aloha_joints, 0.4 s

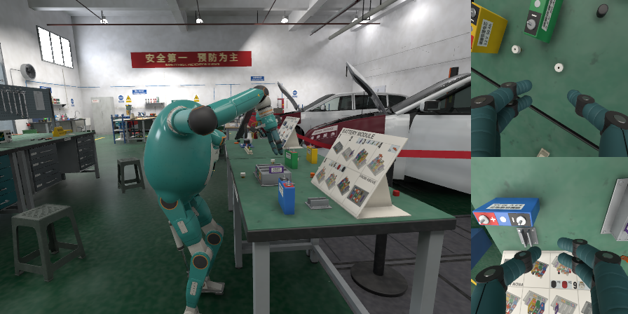R joints 62 83 -28 122 83 -97 -45, 444 -328 199, 32 -6 -94, -10 99 -9, 21, tips 0 -19 145, 12 18 147, -12 18 147. L joints 60 81 -24 122 -97 100 -100, 440 322 205, 32 6 -95, -83 -47 -31, 46, tips 0 32 146, 12 -31 147, -12 -31 147. Torso joints 470. Base. Camera 333 -1354 378, -6 98 -19, 100 6 -3
[1.053, 1.415, -0.426, 2.130, -1.693, 1.752, -1.741, 0.36, 0.000, 0.032, 0.146, 0.012, -0.031, 0.147, -0.012, -0.031, 0.147, 1.074, 1.456, -0.489, 2.125, 1.455, -1.686, -0.792, 0.17, 0.000, -0.019, 0.145, 0.012, 0.018, 0.147, -0.012, 0.018, 0.147, 0.470, 0.000, 0.000, 0.000]

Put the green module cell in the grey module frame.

[1.052, 1.416, -0.425, 2.130, -1.693, 1.751, -1.743, 0.36, 0.000, 0.033, 0.145, 0.012, -0.031, 0.147, -0.012, -0.031, 0.147, 1.076, 1.455, -0.489, 2.123, 1.455, -1.688, -0.793, 0.17, 0.000, -0.019, 0.145, 0.012, 0.019, 0.147, -0.012, 0.019, 0.147, 0.470, 0.015, 0.046, -0.109]
